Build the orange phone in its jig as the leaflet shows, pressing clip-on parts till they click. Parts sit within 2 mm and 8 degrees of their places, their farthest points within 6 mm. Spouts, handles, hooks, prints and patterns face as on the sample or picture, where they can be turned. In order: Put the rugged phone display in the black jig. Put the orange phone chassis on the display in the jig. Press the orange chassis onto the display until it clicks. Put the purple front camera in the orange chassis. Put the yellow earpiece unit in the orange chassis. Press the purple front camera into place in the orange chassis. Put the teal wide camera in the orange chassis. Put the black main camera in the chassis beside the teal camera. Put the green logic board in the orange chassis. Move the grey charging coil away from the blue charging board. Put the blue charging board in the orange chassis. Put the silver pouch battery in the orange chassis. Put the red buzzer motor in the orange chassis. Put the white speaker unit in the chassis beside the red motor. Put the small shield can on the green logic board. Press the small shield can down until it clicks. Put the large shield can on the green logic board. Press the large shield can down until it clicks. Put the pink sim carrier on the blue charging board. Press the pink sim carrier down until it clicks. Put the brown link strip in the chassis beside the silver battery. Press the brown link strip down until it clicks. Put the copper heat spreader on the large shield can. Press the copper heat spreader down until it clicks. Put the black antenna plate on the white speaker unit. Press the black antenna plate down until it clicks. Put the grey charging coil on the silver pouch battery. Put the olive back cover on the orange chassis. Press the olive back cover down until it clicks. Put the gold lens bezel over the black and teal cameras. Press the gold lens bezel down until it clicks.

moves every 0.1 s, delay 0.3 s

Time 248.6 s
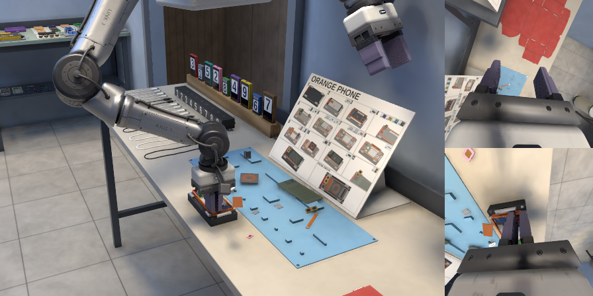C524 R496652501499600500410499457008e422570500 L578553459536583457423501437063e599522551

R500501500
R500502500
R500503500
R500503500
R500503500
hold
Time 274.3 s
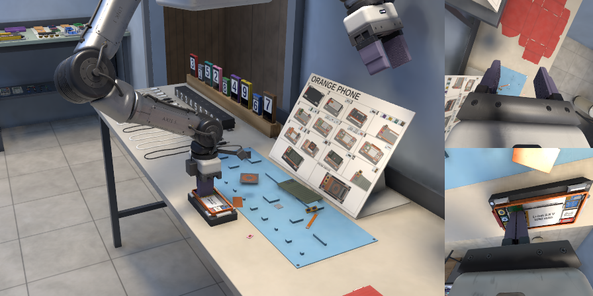C524 R490655524499600500543500410000e429565491 L578553459536583457423501437063e599522551

R508491498500507500528
R519489498500516500500
R530490497500525500500
R538492496500532500500
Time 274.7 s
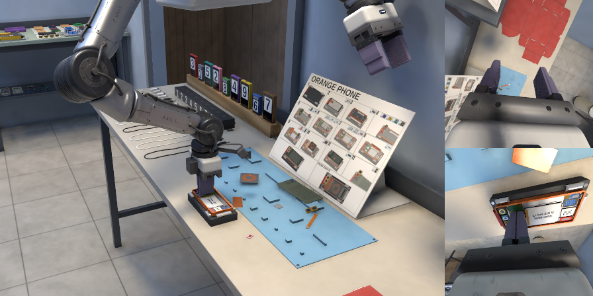C524 R491652523499600500538500408000e429565491 L578553459536583457423501437063e599522551

R540495495500535500500
R541498495500536500500
R542501496500536500500e527518514
R543506496500536499500e530519516
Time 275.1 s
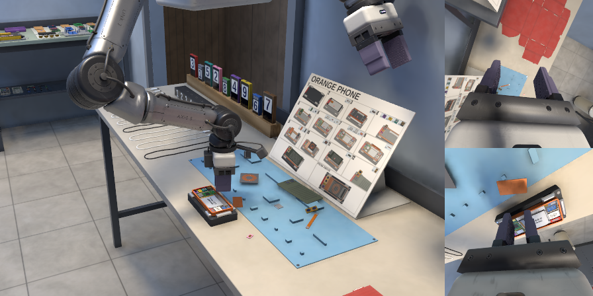C524 R506649521499600500496500400028e436571494 L578553459536583457423501437063e599522551

R543510495500535499500
R540513495500534500500
R538513496500533500500
R531510497499527500500
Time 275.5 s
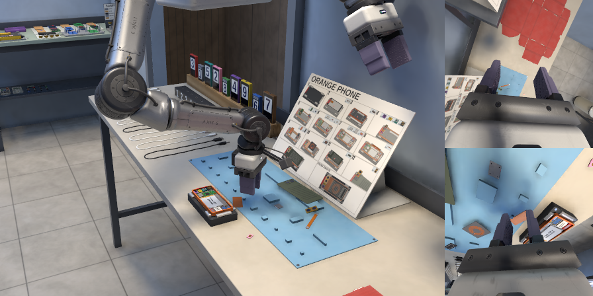C524 R526652518500600501440501420028e448579500 L578553459536583457423501437063e599522551

R523507497499520500500
R513505498500512499500
R506503499500506499500
hold
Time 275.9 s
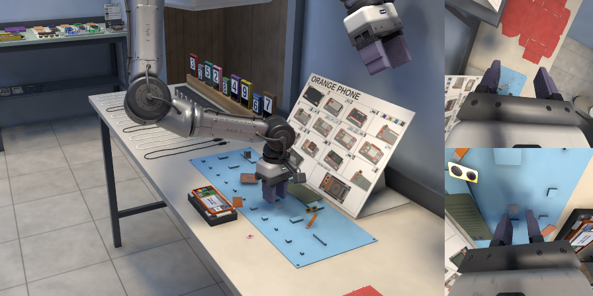C524 R538656517499600500416500446028e460585508 L578553459536583457423501437063e599522551

R501500500
hold
hold
hold
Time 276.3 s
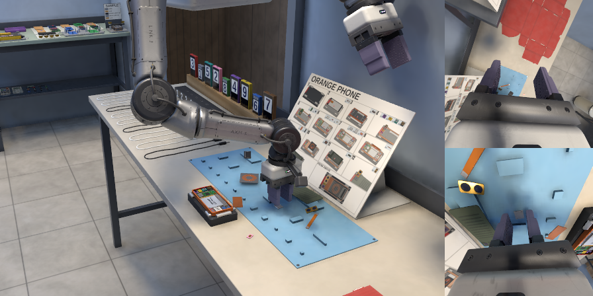C524 R539656517500600500414500449028e461585510 L578553459536583457423501437063e599522551

hold
hold
R499500500
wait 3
R500502501
R499505501
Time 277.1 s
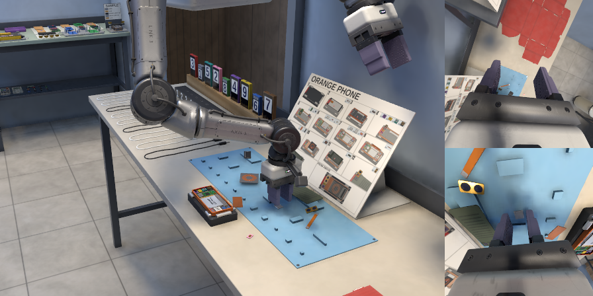C524 R539656517500600500414500449028e461585510 L578553459536583457423501437063e599522551

R499508502
R499509502
R499508502
R500507501
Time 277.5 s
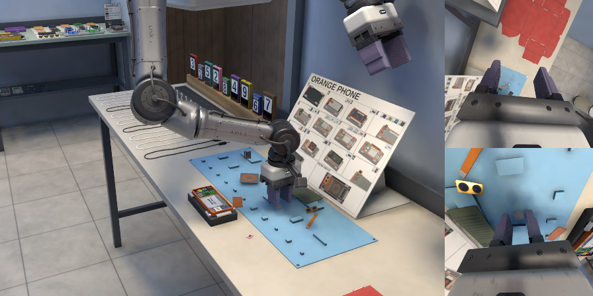C524 R539658517500600500414500449028e461586510 L578553459536583457423501437063e599522551

R500505500
R500503500
hold
R500501500
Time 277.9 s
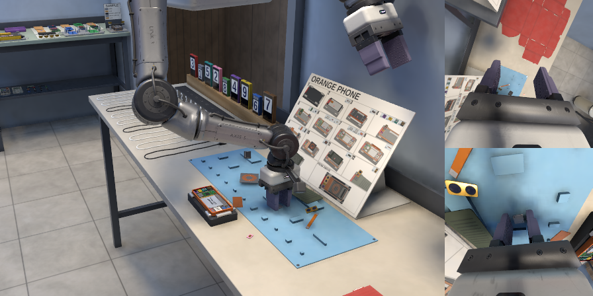C524 R538661518500600500414500449028e462586511 L578553459536583457423501437063e599522551

R501500500500500500487
hold
hold
hold
hold
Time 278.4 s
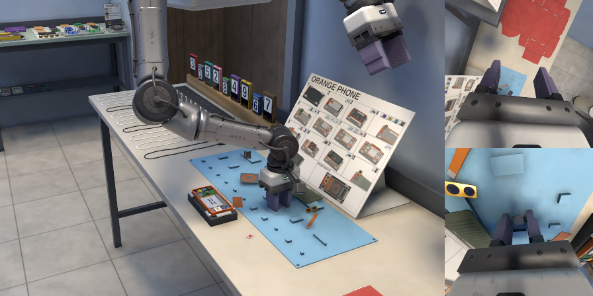C524 R538661518500600500414500449028e462586512 L578553459536583457423501437063e599522551

hold
hold
hold
R500498500
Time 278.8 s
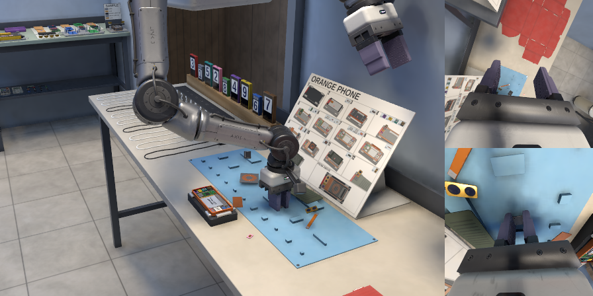C524 R538661518500600500414500449017e462586512 L578553459536583457423501437063e599522551

R499495500
R496489500500497500500
R492484501500493500500e490494488
R482481502500484500500
R472480503500475500500
R463483504500468500500
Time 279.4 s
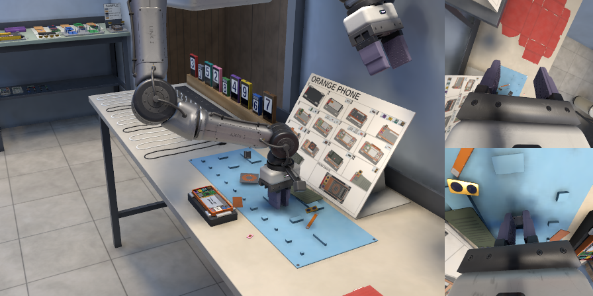C524 R537658518500600500416500446017e460585509 L578553459536583457423501437063e599522551

R460486504500465500500
R460491504500464500500
R460495504500464501500
R460499505500464501500e477480482
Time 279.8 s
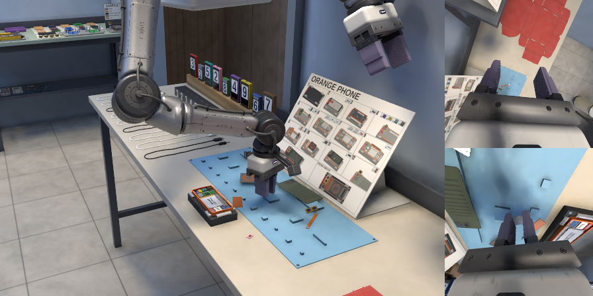C524 R523650520501600500448500415017e447579500 L578553459536583457423501437063e599522551

R460500505500464500500e478479483
R461501504500465500500
R463501504500468500500
R470502504500474500500
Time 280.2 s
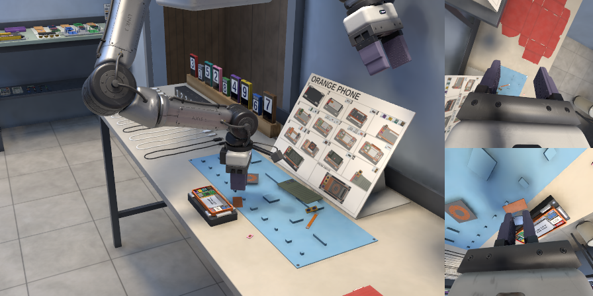C524 R506648522500600500499500400017e436570493 L578553459536583457423501437063e599522551

R478503503500480500500
R487506502500487500500
R494508501500494501500
R498508500
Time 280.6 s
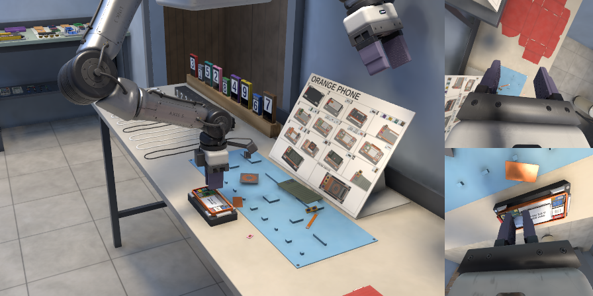C524 R493649524500600500538500407017e429564490 L578553459536583457423501437063e599522551

R500506500500500500500
R500503500
R500502500
hold
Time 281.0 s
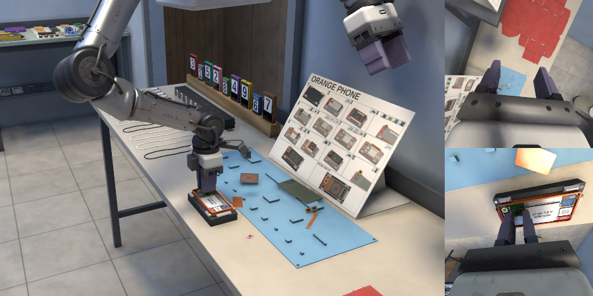C524 R491652524500600500543500410017e429565491 L578553459536583457423501437063e599522551

hold
hold
R500501500
hold
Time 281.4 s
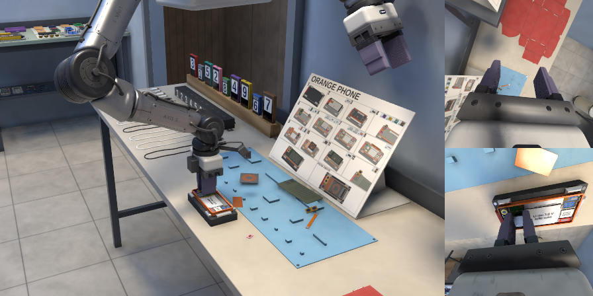C524 R491653524500600500543500410017e429565491 L578553459536583457423501437063e599522551

R500502500
R500503500
hold
R501501501
hold
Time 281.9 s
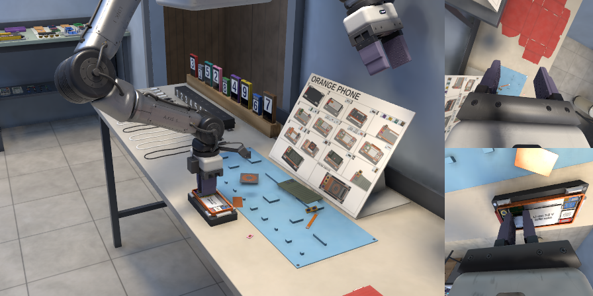C524 R491654524500600500543500410017e429566491 L578553459536583457423501437063e599522551

R500500500500500500504
hold
hold
hold
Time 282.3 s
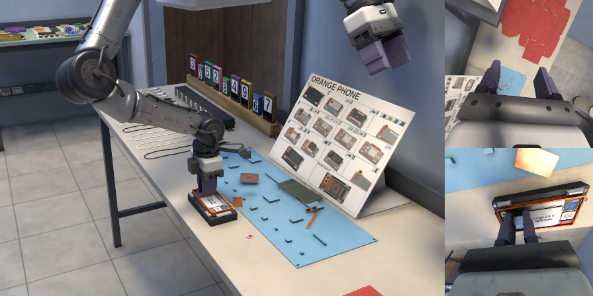C524 R491654525500600500543500410017e429566491 L578553459536583457423501437063e599522551

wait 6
R500500501
R500500501500500500479
hold
hold
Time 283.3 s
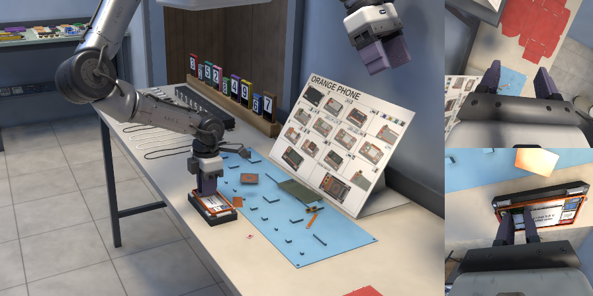C524 R491654525500600500543500410021e429566491 L578553459536583457423501437063e599522551

hold
hold
hold
hold
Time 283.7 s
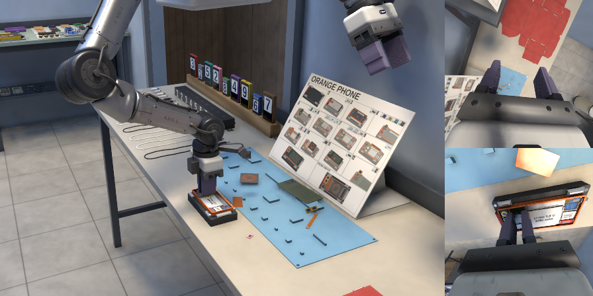C524 R491654525500600500543500410004e429566491 L578553459536583457423501437063e599522551

R500501500
R500502500
R500505500
R500507500
R500508500
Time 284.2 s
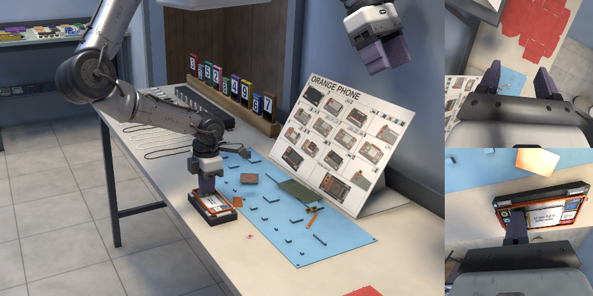C524 R491654525500600500543500410000e430566491 L578553459536583457423501437063e599522551

R500509500
hold
hold
hold
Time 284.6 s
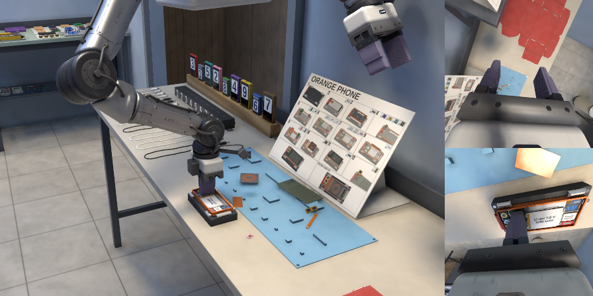C524 R491655525500600500543500410000e430566492 L577553459536583457423501437063e599522551

hold
hold
hold
R500507500
R500505500
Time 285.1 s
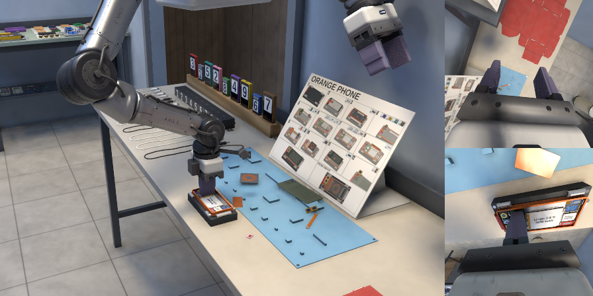C524 R491655525500600500543500410000e430566492 L577553459536583457423501437063e599522551

R500500500
R500495500
R502490497501502500500
R506486492500506500526
R514488481500514500500
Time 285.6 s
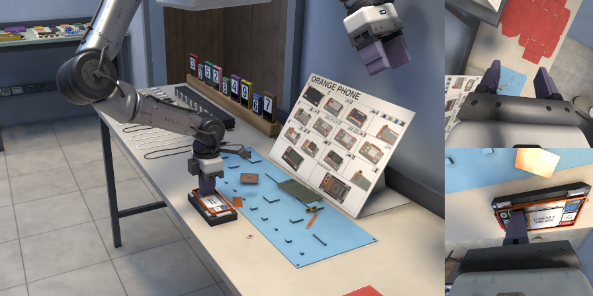C524 R491654525500600500543500410000e430566491 L578553459536583457423501437063e599522551

R522491470500522500500e507495492
R527495461500528500500e512497493
R530499458500531500500e514501496
R531505458500532500500e518506499
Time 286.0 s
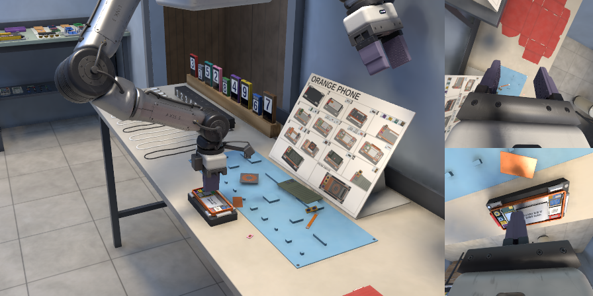C524 R496649517500600500525500403000e430564489 L578553459536583457423501437063e599522551

R532510458500532500500
R530514459500530500500
R528514462500528500500
R523512469499524500500
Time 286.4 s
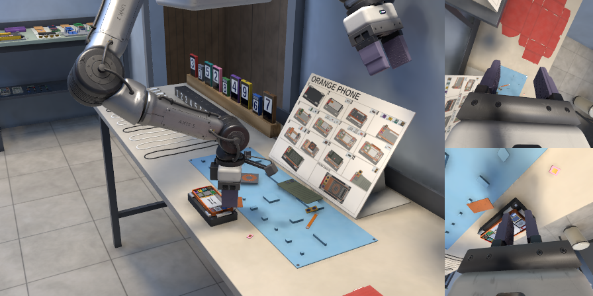C524 R509651499500600501478501402026e438566488 L578553459536583457423501437063e599522551

R517509476499518499500
R509506486500510499500
R504503493500505500500
hold
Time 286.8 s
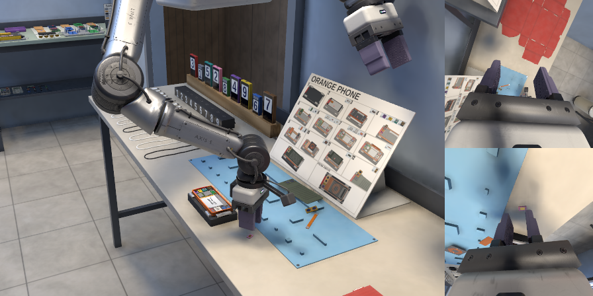C524 R519656485500600501445500416026e447570489 L578553459536583457423501437063e599522551

R501501500
hold
R500500500
hold
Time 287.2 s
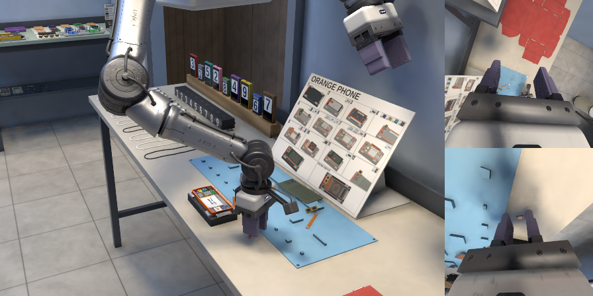C524 R520657483500600501442500419026e449571490 L578553459536583457423501437063e599522551

hold
R498503501
R496505503
R493508505
R493509505499501500500
R495509503
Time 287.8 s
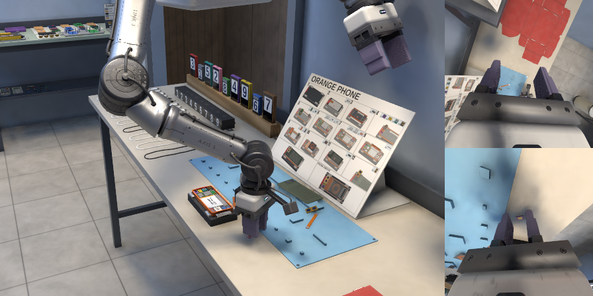C524 R519658484500600501442500419026e448571490 L578553459536583457423501437063e599522551

R498507502
R499505501
R499503500
R500502500
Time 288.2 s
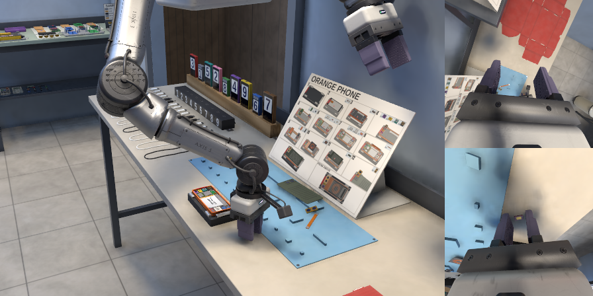C524 R517661485500600500441500419026e448572492 L578553459536583457423501437063e599522551

hold
hold
R500500500500500500487
hold
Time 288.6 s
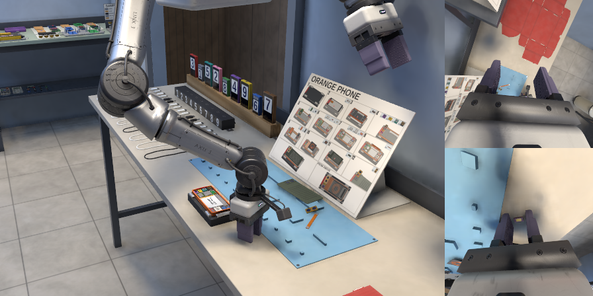C524 R517662485500600500441500419026e448573492 L578553459536583457423501437063e599522551

hold
hold
hold
hold
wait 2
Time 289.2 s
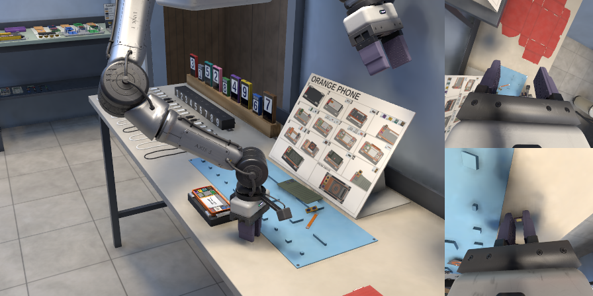C524 R517662485500600500441500419015e448573492 L578553459536583457423501437063e599522551

R500498500
R499495500
R498490501500498500500
R497486504500494500500
R493484509500486500500
R489484515500477500500e487487489
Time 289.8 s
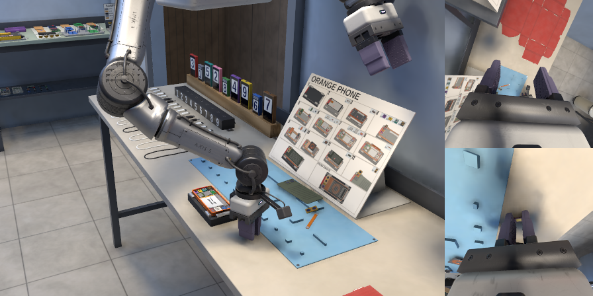C524 R517660485500600500442500419015e447572491 L578553459536583457423501437063e599522551

R485485519501471500500
R484487520501469500500
R484492521500469501500
R484497522500468500500
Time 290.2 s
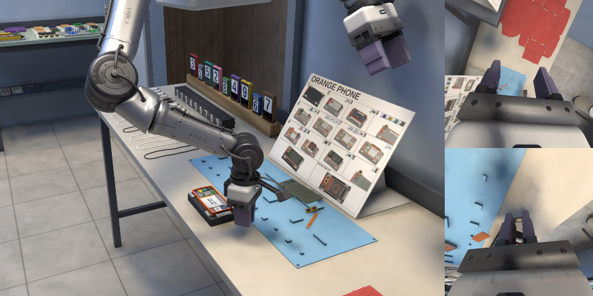C524 R513653491500600500469500405015e441567488 L578553459536583457423501437063e599522551

R485499521500469500500
R485500519500471500500
R488500516500476500500
R491500512500483500500
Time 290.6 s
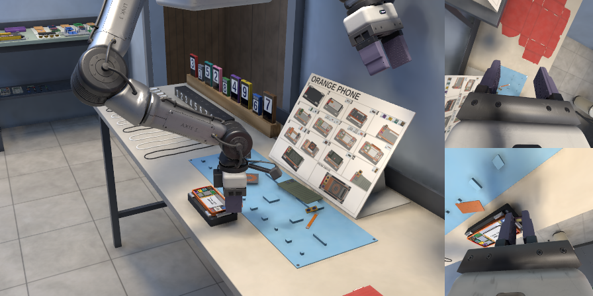C524 R505651501500600500520500402015e437563486 L578553459536583457423501437063e599522551

R494501507500490500500
R498502503501495500500
R499503501
R500503500
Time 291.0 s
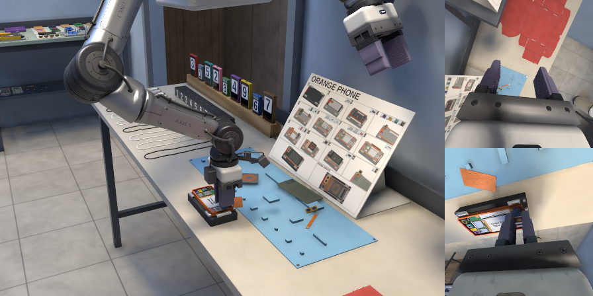C524 R502651506500600500542500409015e435562485 L578553459536583457423501437063e599522551

R500503500
hold
hold
hold
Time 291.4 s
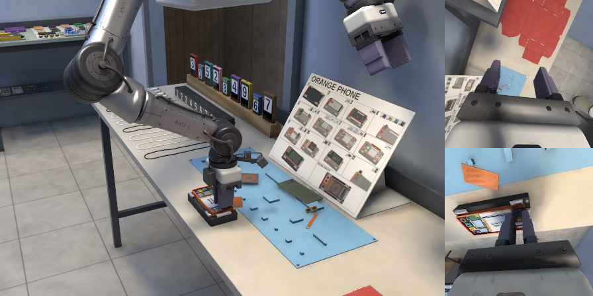C524 R502652506500600500543500410015e435563485 L578553459536583457423501437063e599522551

hold
R500501501
R500502501
R500503501
R500503500
R500503500
hold
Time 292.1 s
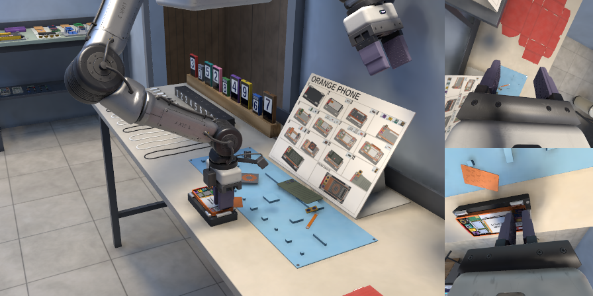C524 R502653506500600501543500410015e436563486 L578553459536583457423501437063e599522551

hold
R500500499499500500504
hold
hold
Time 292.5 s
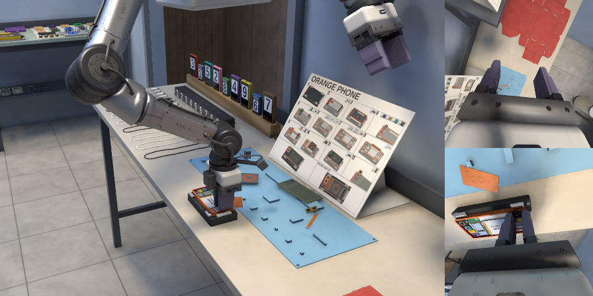C524 R502654506500600501543500410015e436563486 L578553459536583457423501437063e599522551

hold
hold
hold
hold
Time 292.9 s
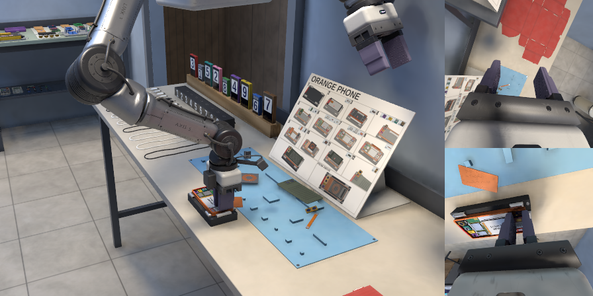C524 R502654506500600500543500410019e436563486 L578553459536583457423501437063e599522551

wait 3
R499500500
R498499499
hold
R499500499
R500500500500500500481
hold
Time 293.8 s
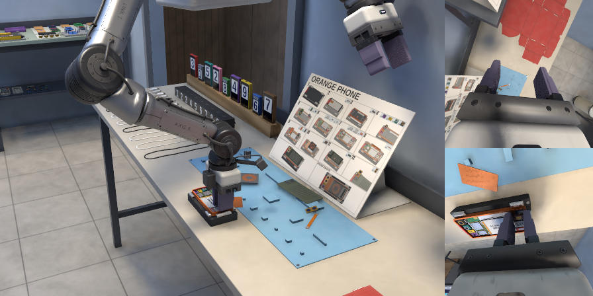C524 R501654506500600500543500410019e435563486 L578553459536583457423501437063e599522551

hold
hold
hold
hold
hold
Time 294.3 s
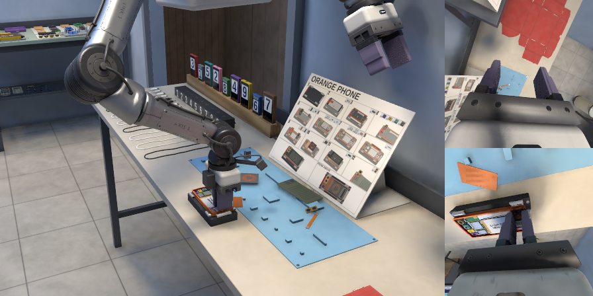C524 R501654506500600500543500410005e435563486 L578553459536583457423501437063e599522551

R500501500
R500503500
R500505500
R500507500
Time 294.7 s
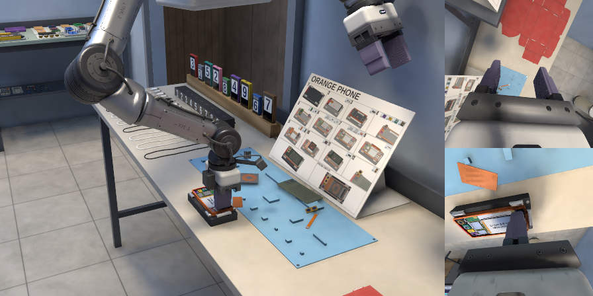C524 R501654506500600500543500409000e435563486 L578553459536583457423501437063e599522551

R500508500e505501499
R500508500e505502500
R500509500
hold
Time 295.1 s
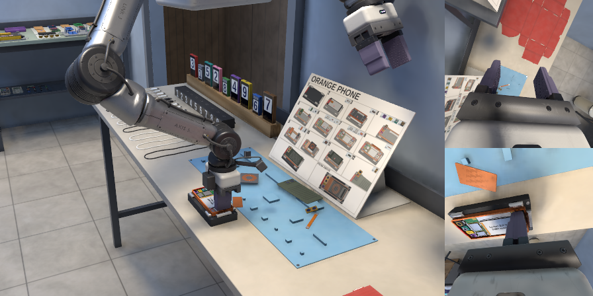C524 R501655506500600500543500409000e436563486 L577553459536583457423501437063e599522551

hold
R499507500
R500505500
R500501500
R500495500500499500500
R504490500500498500500
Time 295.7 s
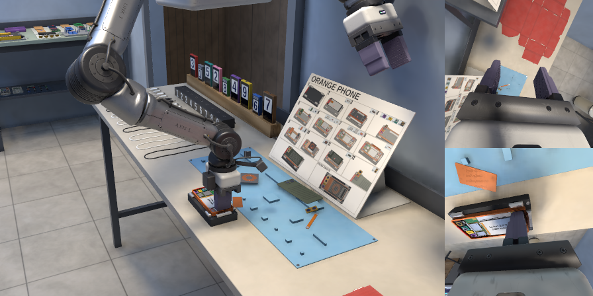C524 R501655506500600500543500409000e436563486 L578554459536583457423501437063e599522551

R511487500500497500515
R527488500500492500500
R543490499500487500500
R554494498500484500500
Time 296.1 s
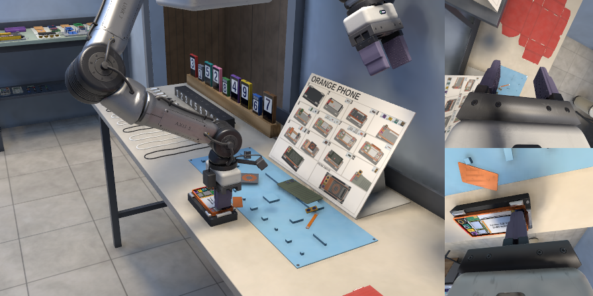C524 R502652506500600500544500410000e437562485 L578553459536583457423501437063e599522551

R558498498500482500500
R560504499500482500500
R560509499500482500500
R558512498500482500500
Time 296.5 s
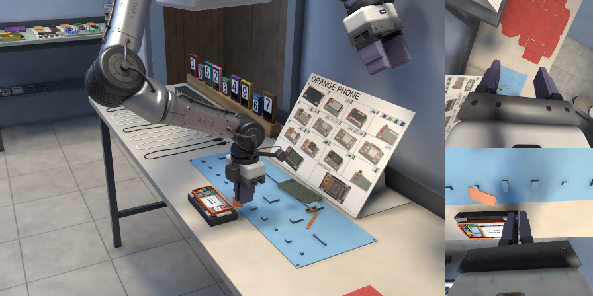C524 R524649504500600500564500423015e455565483 L578553459536583457423501437063e599522551

R554513498500483500500
R544511499500487499500
R533509500500490499500
R518505499500494500500
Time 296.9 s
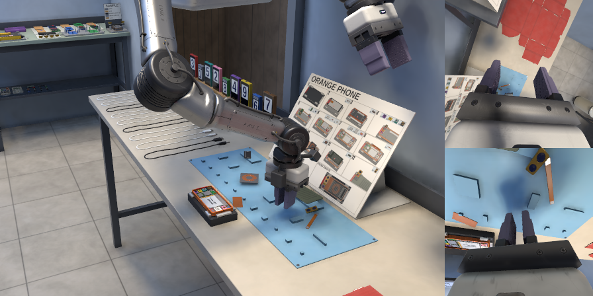C524 R549653503499600500581501442015e479567488 L578553459536583457423501437063e599522551

R509502499500497500500
R503501499
hold
hold
